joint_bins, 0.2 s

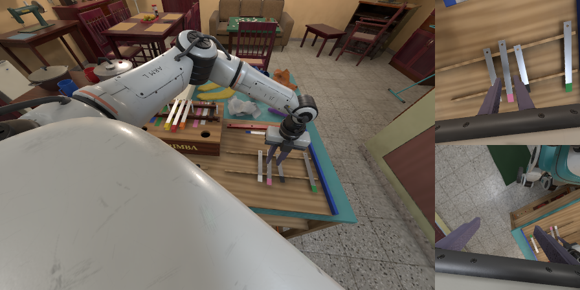R joints 5 136 27 103 -36 103 -151, 303 -319 496, 0 0 -100, 0 100 0, 128. L joints 92 18 -114 79 -83 68 88, 513 93 76, 0 0 -100, 49 -87 0, 29. Torso joints 377. Base. Head 42 52. Camera 126 50 580, 46 41 -78, 67 -74 0

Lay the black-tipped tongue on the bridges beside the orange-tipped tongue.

128 128 128 128 128 128 128 255 126 124 129 120 130 129 128 57 128 128 128 128 128 128
